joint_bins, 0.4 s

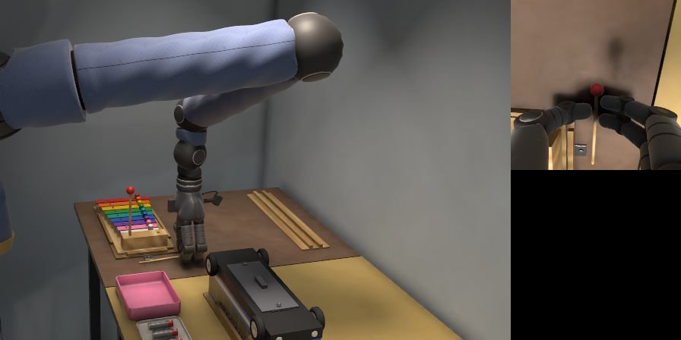R joints 105 38 -125 123 -62 -4 -71, 603 -190 6, 0 0 -100, -47 -88 0, 11, tips 0 -17 158, 15 16 160, -15 16 160. Torso joints 651. Base. Camera -455 -1258 719, 74 60 -31, 65 -76 6

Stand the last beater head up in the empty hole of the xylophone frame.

128 128 128 128 128 128 128 0 128 130 128 128 124 128 128 124 128 128 128 128 128
